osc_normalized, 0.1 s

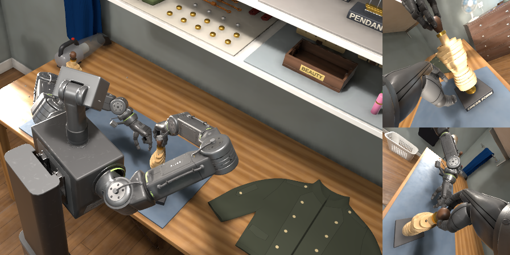R 409 16 319, 1 -1 -100, 16 99 -1, 26, tips 13 21 104, 21 60 105, 5 59 105, -9 35 48, -18 35 44. L 414 119 188, -9 -35 -93, -49 83 -26, 23, tips 12 -15 104, 13 -64 105, 5 -37 62, -9 -34 55, -18 -34 49. Base. Camera -421 -879 1596, 53 48 -70, 74 -66 11

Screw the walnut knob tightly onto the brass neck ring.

[0.000, 0.000, 0.000, -0.002, 0.004, 0.306, 0.27, 0.003, -0.014, 0.001, 0.001, 0.007, 0.000, 0.000, 0.011, -0.001, 0.000, 0.000, 0.000, 0.000, 0.000, 0.000, 0.000, 0.000, 0.000, 0.000, 0.000, 0.000, 0.44, 0.000, 0.000, 0.000, 0.000, 0.000, 0.000, 0.000, 0.000, 0.000, 0.000, 0.000, 0.000, 0.000, 0.000, 0.000, 0.000, 0.000, 0.000]
